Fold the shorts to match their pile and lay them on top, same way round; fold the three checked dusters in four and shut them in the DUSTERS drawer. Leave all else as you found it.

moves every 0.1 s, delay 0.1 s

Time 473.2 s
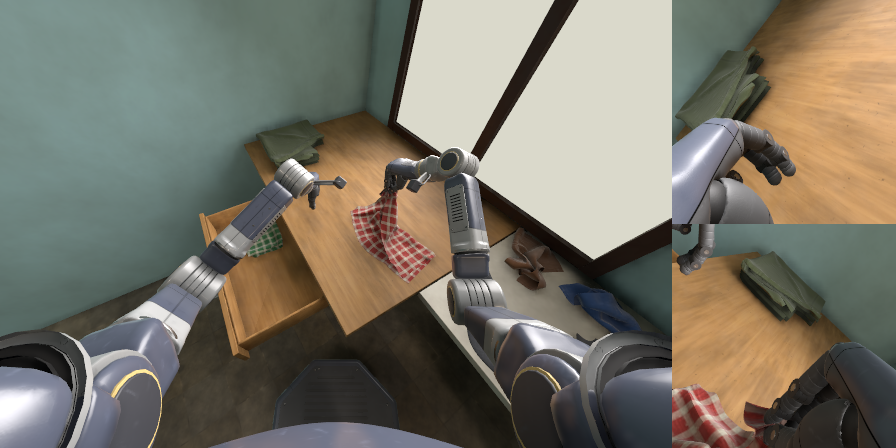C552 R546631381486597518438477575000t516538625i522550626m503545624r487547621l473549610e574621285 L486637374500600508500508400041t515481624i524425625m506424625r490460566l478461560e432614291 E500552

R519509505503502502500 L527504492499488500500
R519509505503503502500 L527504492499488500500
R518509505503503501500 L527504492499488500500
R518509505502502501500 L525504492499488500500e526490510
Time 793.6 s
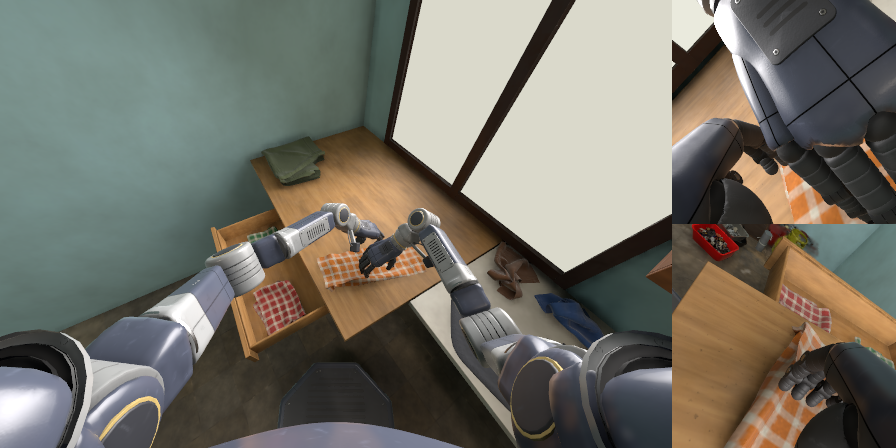C552 R538681332499600500404499470066t515506624i521587625m504587625r488588622l473590609e580628270 L531681355501600500404501471066t515494624i523413625m506413625r490460566l478461560e452610297 E500552

R499504499 L500504498
hold
hold
hold
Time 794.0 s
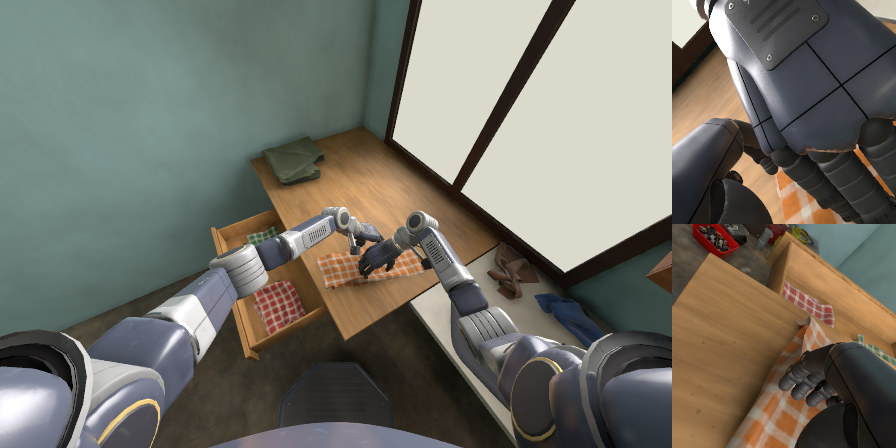C552 R538684332499600500404499471066t515506624i521587625m504587625r488588622l473590609e580628270 L531684355501600500404501471066t515494624i523413625m506413625r490460566l478461560e453611296 E500552

R499501499 L499501499
R499503499 L499503499
R499506499 L499505498
R500507499 L499506498
R500505499 L499505499
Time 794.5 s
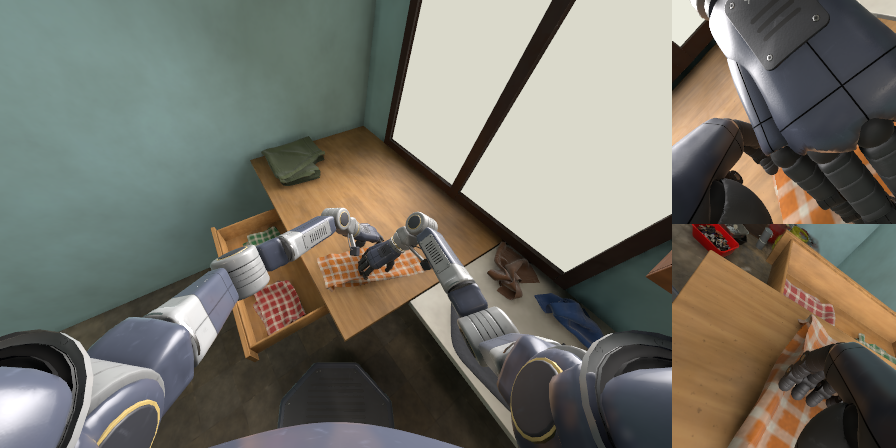C552 R537685333499600500404499471066t515506624i521587625m504587625r488588622l473590609e579628271 L531685355501600500404501471066t515494624i523413625m506413625r490460566l478461560e454611296 E500552

R499504499 L499504499
R499503499 L500503499
R499502499 L500502499
R500502499 L499501499
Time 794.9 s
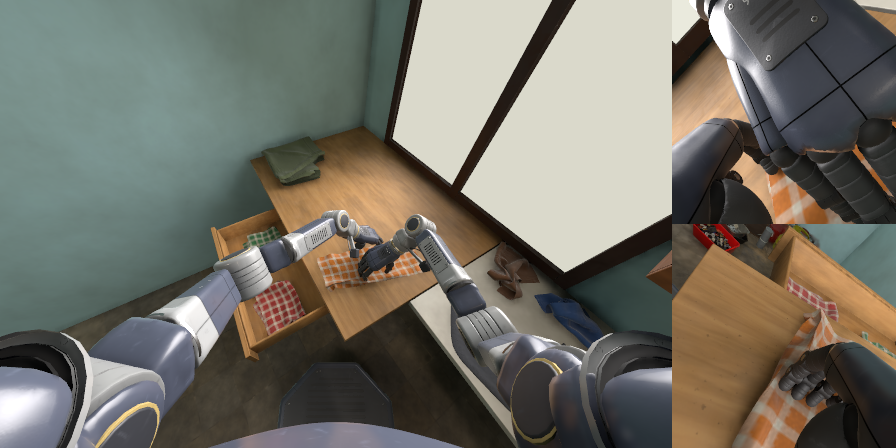C552 R537688332499600500404499471066t515506624i521587625m504587625r488588622l473590609e579628271 L531688355501600500404501471066t515494624i523413625m506413625r490460566l478461560e456612296 E500552

hold
R500501499
L499501499
hold
Lm500500501
Lt501500500
hold
R499502499 L499502499m500499500
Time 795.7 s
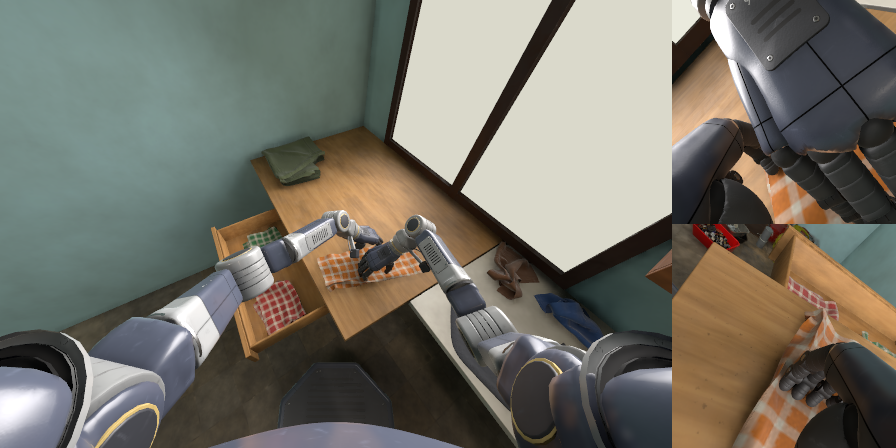C552 R538688333499600500404499471066t515506624i521588625m504588625r488588622l473590609e579628271 L531688356501600500404501471066t515494624i523413625m506413625r490460566l478461560e456612296 E500552

hold
R500502499
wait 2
Rt500506500i500495500m500495500r500496500l500494500 Lt500494500i500505500m500505500
hold
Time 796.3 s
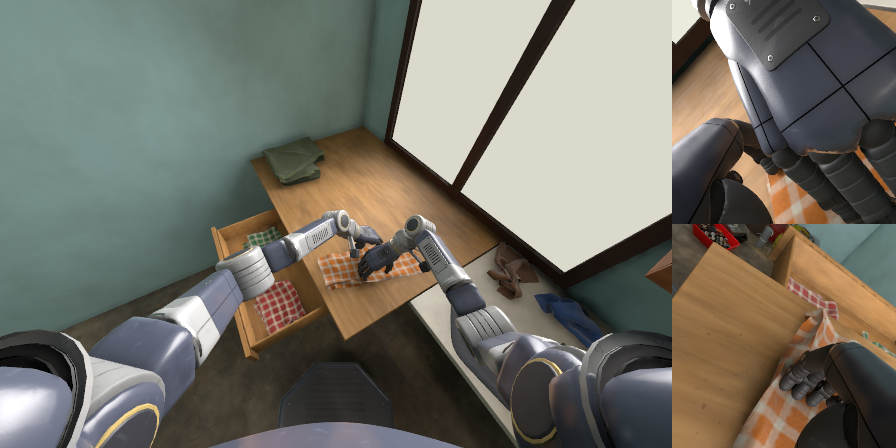C552 R538688333499600500404499471066t515506624i521587625m504587625r488588622l473590609e579628271 L531688356501600500404501471066t515494624i523413625m507413625r490460566l478461560e457612296 E500552

Ri500495500r500496500l499494500 Li500505500
Rt500505500i500495500m500495500r500495500l499494500 Lt500494500i500505500m500505500
Rt500505500i500495500r500495500l500494500 Lt500494500i500505500m500505500
Rt500506500i500495500m500495500r500495500l500494500 Li500505500
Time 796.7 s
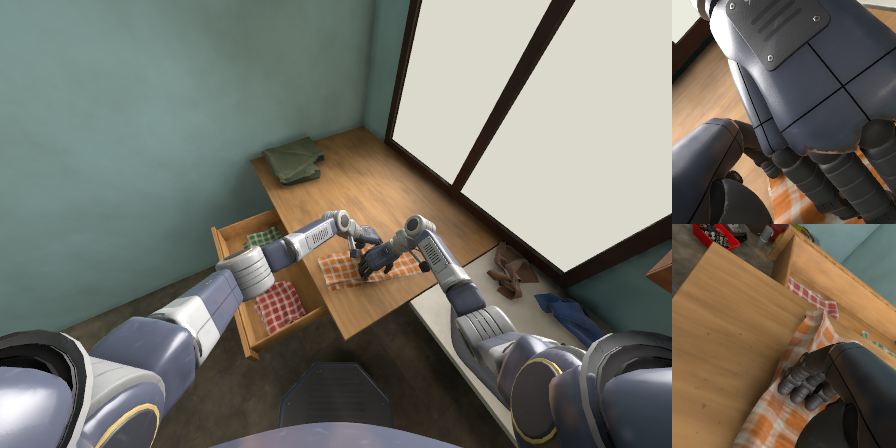C552 R538688333499600500404499471058t515509624i521582625m504582625r488582622l472581609e579628271 L531688356501600500404501471057t515490624i523419625m507418625r490460566l478461560e457612296 E500552

Ri500495500m500496500r500495500l500494500 Lt500495500i500505500m500505500
Rt500505500i500495500m500496500r500495500l500494500 Lt500495500i500505500m500505500
Rt500505500i500495500m500496500r500494500l500494500 Li500505500
Rt500505500i500495500m500496500r500494500l500494500 Lt500495500i500505500m500504500
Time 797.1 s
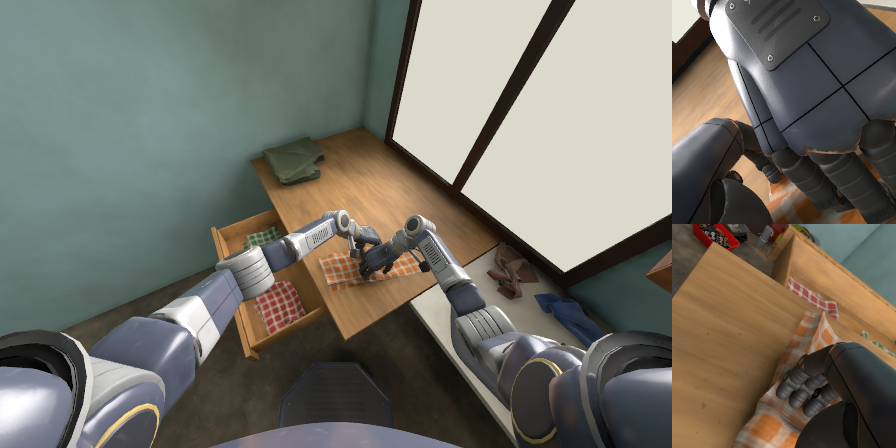C552 R538688333499600500404499471050t515512624i521578625m504577625r488576622l473573609e579628271 L531688356501600500404501471047t515487624i523425625m507424625r490460566l478461560e457612296 E500552

Rt500505500i500495500m500496500r500494499l500495500 Lt500495500i500505500m500504500
Rt500505500i500495500m500496500r500494500l500495500 Li500505500m500504500
Rt500505500i500495500m500496500r500494500l500495500 Lt500495500i500505500m500504500
Rt500505500i500495500m500496500r500495500l500495500 L499502498t501495500i500505500m500504500
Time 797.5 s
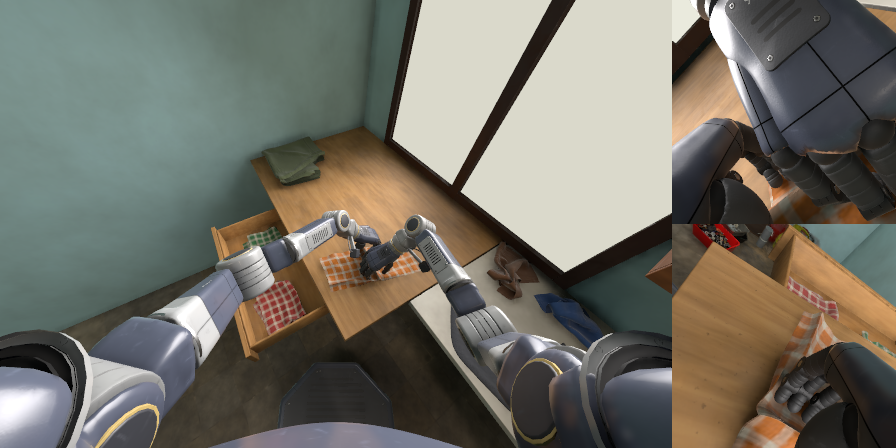C552 R538688333499600500404499471042t515516624i521573625m504573625r488569622l473567609e579628271 L531688356501600500404501471040t514484624i523430625m507428625r490460566l478461560e457612296 E500552

Rt500506500i500495500m500496500r500494500l500495500 Lt501495500i500505500m500504501
Ri500495500m500496500r500494500l500496500 Lt501495500i500506500m500504501
Rt501506500i500494500m500496501r500495500l500496500 Lt500495500i500506500m500504500
Rt501506500i500494500m500496501r500494500l500496500 Lt500495500i500506500m500505500
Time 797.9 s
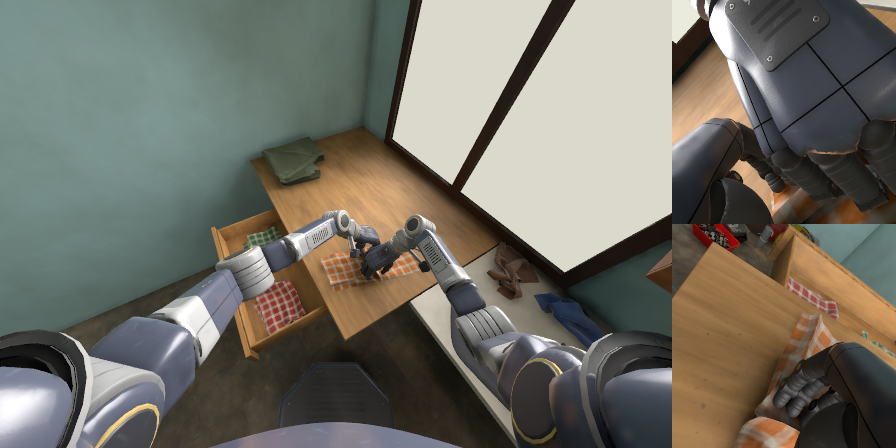C552 R538688333499600500404499471033t514520624i521568626m504568625r488561622l473561609e579628271 L531688356501600501404501471030t515480624i524436626m507433625r490460566l478461560e457612296 E500552

Rt501506500i500494500m500495500r500494500l500496500 Lt500495500i500506500m500505500
Rt500506500i500494500m500494500r500494500l500496500 Lt500494500i500507499m500505500
Rt500507500i500493500m500494500r500494500l500495500 Lt500494500i500507499m500505500
Rt500507500i500493500m500495500r500494500l500495500 Lt501494500i500507500m500505500
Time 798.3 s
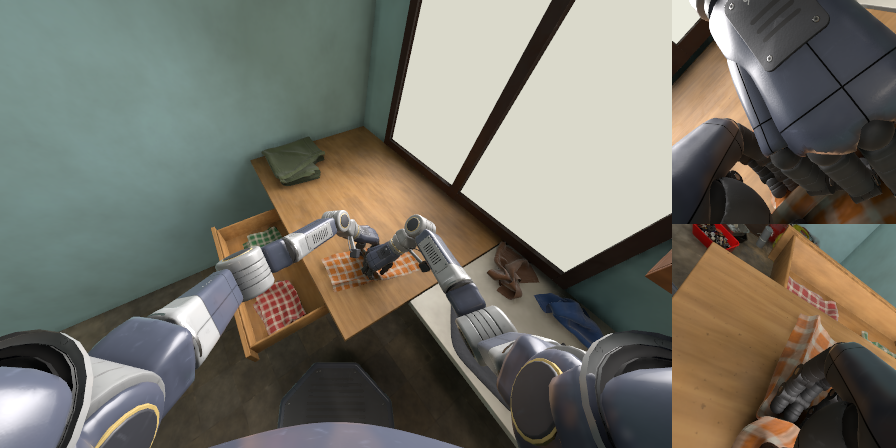C552 R538688333499600500404499471023t515524625i521562626m504562626r488555622l473556609e579628271 L531688356501600501404501471020t514476625i524443626m507439625r490460566l478461560e457612296 E500552

Rt500508500i500493500m500494500r500494500l500495500 Lt501493500i500505500m500505500
Rt500508499i500492499m500494499r500495499l500495500 Lt501493500i500506500m500505500
Rt501508500i500492499m500494500 Lt500493500i500506499m500505500
Rt501508500i500492499m500494500 Lt500492500m500505500
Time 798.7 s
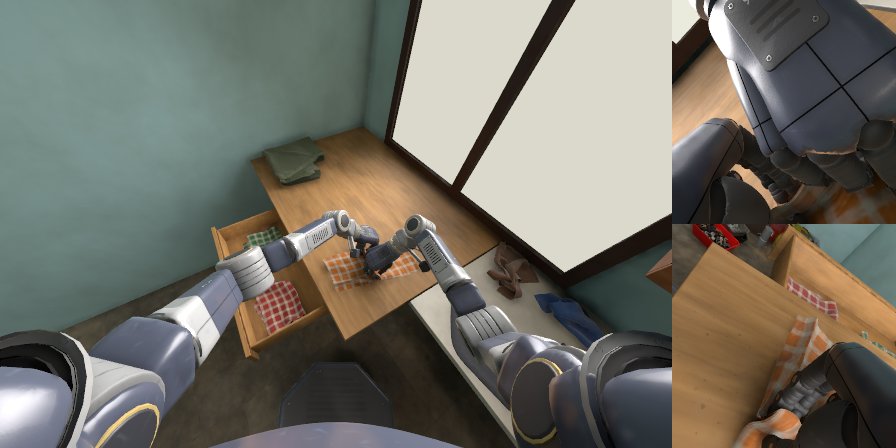C552 R538688333499600500404499471009t514531625i521555626m504555625r488548622l472550609e579628271 L531688356501600500404501471010t515471625i524449626m507444625r490460566l478461560e457612296 E500552

Rt501507500i500493499m500495500 Lt500492499m499506500
Rt501502499m500494499 Lt500496499m499506500
Rt501512497i500494498m500497499 Lm500506500
Rt503527491i499487495m500494497 Lt501487496i498505498m500504497
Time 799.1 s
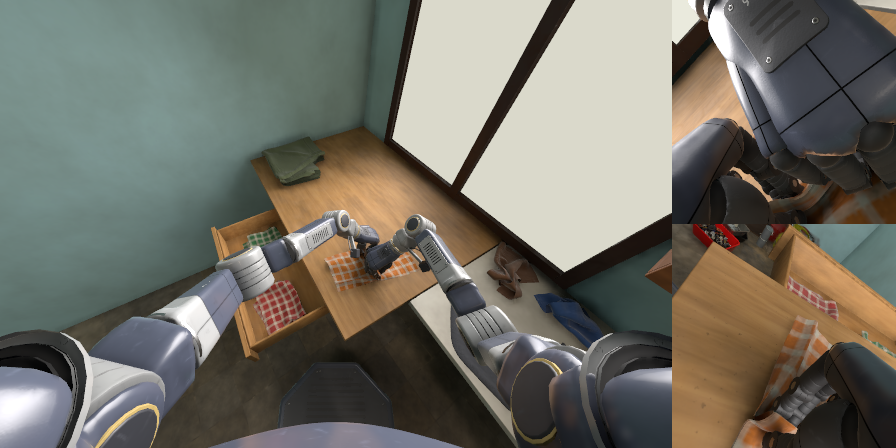C552 R538688333499600500404500471002t514533625i521550625m504550626r487548622l473549609e579628272 L531688356501600501404502471004t515469625i524452625m506449626r490460566l478461560e457612296 E500552

Rt505539482i498480491m501492495 Lt503473491i496511496m499509494r500500498l501500498
Rt506543478i496478489m501489494 Lt505461483i494516492m498515490r500500497
Lt506459480i493518491m498516490l501500497
Lr500500497
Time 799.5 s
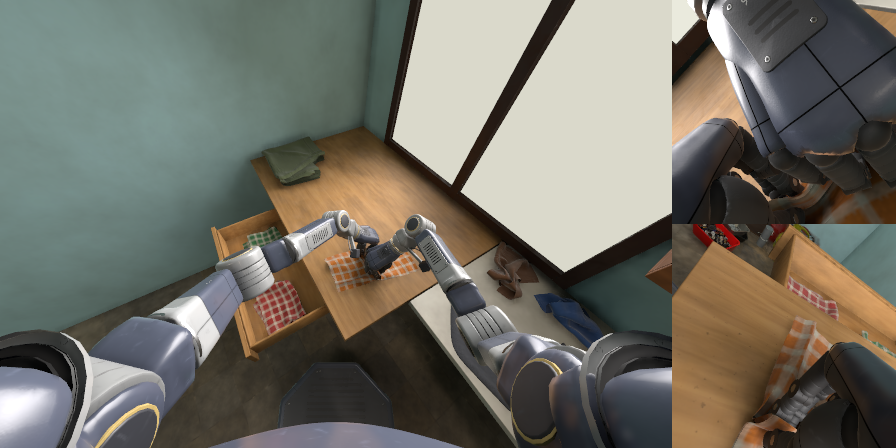C552 R538688333500600500404500471000t514535625i521549625m505551626r487549622l472549609e579628272 L531688356501600500404501471000t515466625i524452625m506450625r490460564l479461558e457612296 E500552

Rr501494497 Lr500500497l501500497
Lt506460480r500500497
Lr500500497l500500498
Lr500500497l500500498
Ll500500498
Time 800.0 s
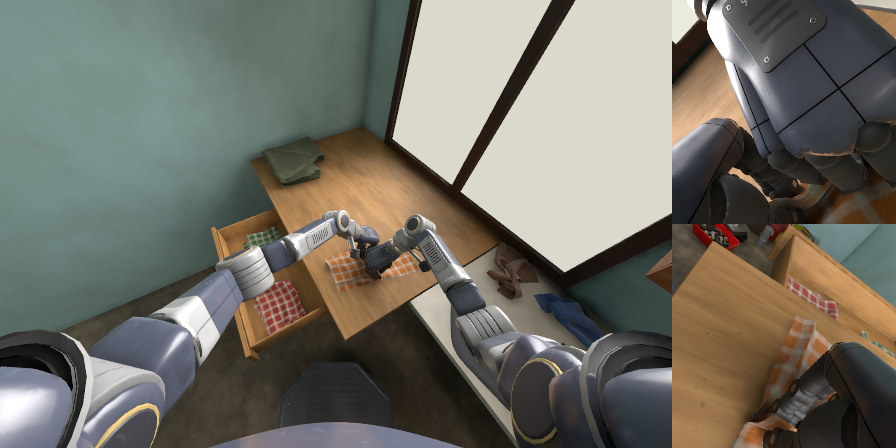C552 R538688333499600500404500471000t515535625i522549625m506551626r487549622l472549609e579628272 L531688356501600500404501471000t514466625i524452625m506450625r490460560l479461555e456612296 E500552

Lr500499498l500499498
hold
Ll500499499
Lr499499499l500499499
hold
Lr500499499l500499499
Lr500498499
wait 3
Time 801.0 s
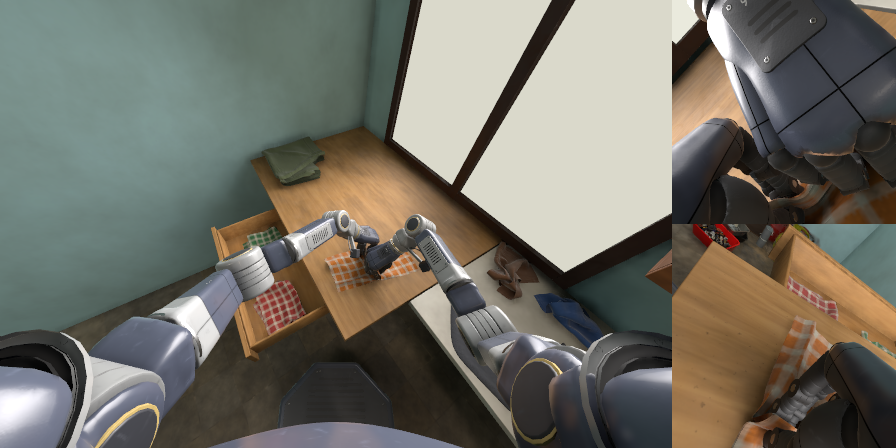C552 R538688333499600500404500471000t515535625i522549625m506551626r487549622l472549609e579628272 L531688356501600500404501471000t514466625i524452625m506450625r490457556l478458551e456612296 E500552

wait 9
R500500498 L498499499
R500496498 L498495499
R500490498 L499490499m498517489
R499485498 L499485499e492494505
R499484498 L498483499
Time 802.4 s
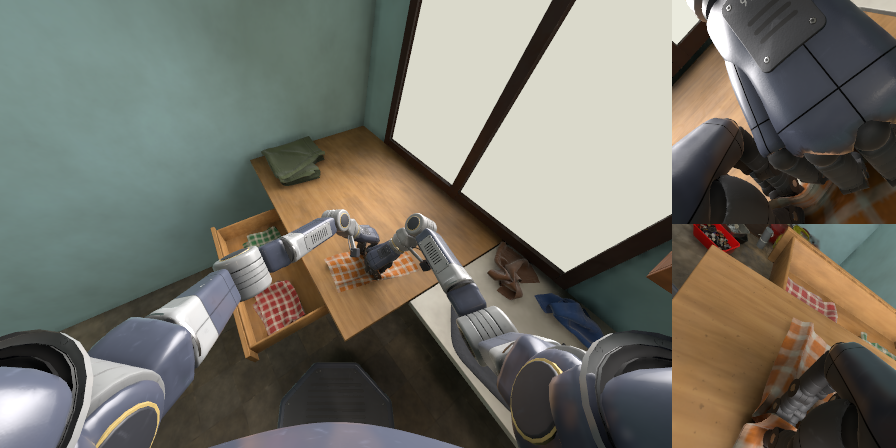C552 R537686333499600500404499470000t515535625i522549625m506551626r487549622l472549609e579628270 L531686355501600500404501471000t515466625i524452625m506450625r490457556l478458551e455612295 E500552

R500484498 L498483499
R500485499 L499483499
R500485499 L499484499
R500484499 L499484499
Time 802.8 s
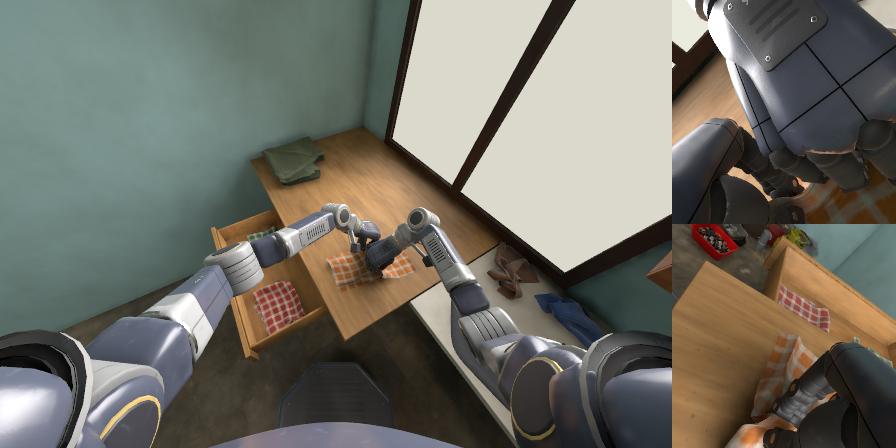C552 R537679333499600500404499471000t515535625i522549625m506551626r487549622l472549609e580628270 L531679355501600500404501471000t515465625i524452625m507450625r490457556l478458551e451610298 E500552

R500483499 L499483499
R500481498 L499480499
R500479498 L499478499
R500478499 L499477500
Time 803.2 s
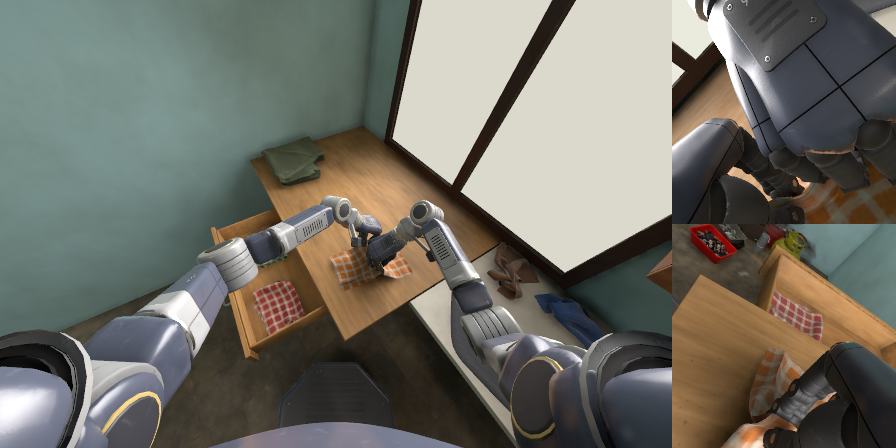C552 R538672332499600500404499471000t515535625i522549625m506551626r487548622l472549609e581627271 L531671355501600500404501471000t515465625i524452625m507450625r490457556l478458551e448608299 E500552

R499478499 L499478500
R499478499e506494506 L499478499
R500478499 L499477499e495489507
R500477499 L499477499
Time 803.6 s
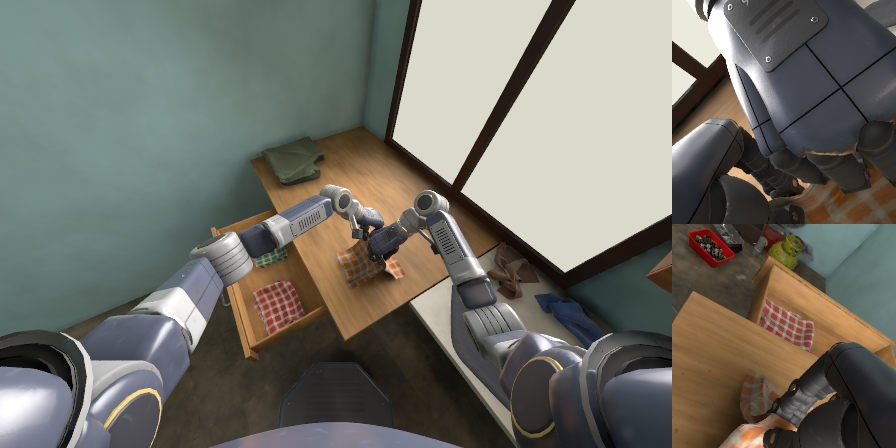C552 R537662332499600500404499470000t515535625i522549625m506551626r487548622l472549609e583625273 L531662355501600500404501471000t515465625i524452625m507450625r490457556l478458551e445605300 E500552

R498479498 L497478499
R492482498500499500500 L491482499500499500500
R485486498500498500500 L483486498500498500500
R478490498500497500500 L475490497500496500500
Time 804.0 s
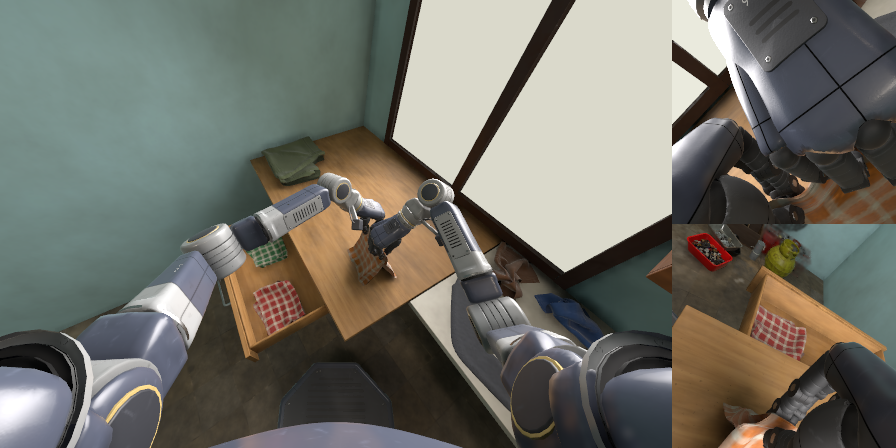C552 R536653332499600500405499470000t515535625i522549625m506551626r487548622l472549609e583623275 L529653355501600500405501470000t515465625i524452625m507450625r490457556l478458551e441602302 E500552

R473493497500496500500 L469493496500496500500
R471494497500495500500 L466494496500496500500
R471495497500495500500 L467495496499495500500e474502490
R471495497500496500500 L467495496499495501500
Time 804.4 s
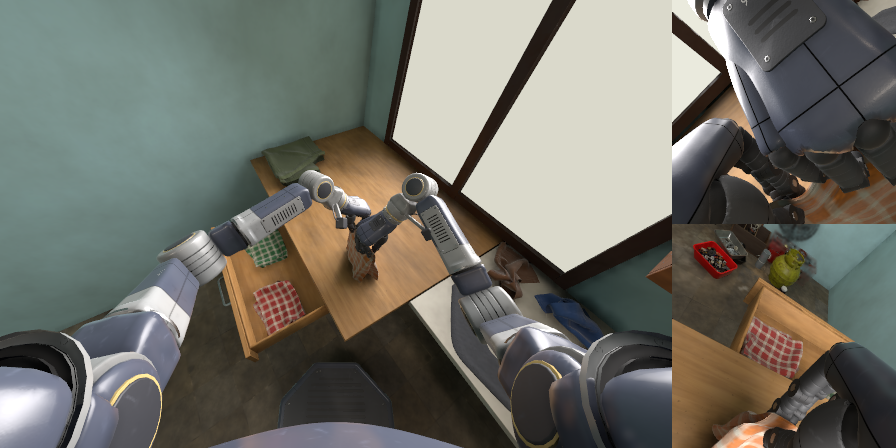C552 R526649332499600500407499464000t515535625i522549625m506551626r487548622l472549609e580622280 L517649354501600501407501464000t515465625i524452625m507450625r490457556l478458551e431604298 E500552

R471495497501496500500 L467494496500496501500
R471495497501495500500 L467495496500496500500
R471495497500495500500 L467495496500495500500
R471495498500496500500 L467495496500495501500
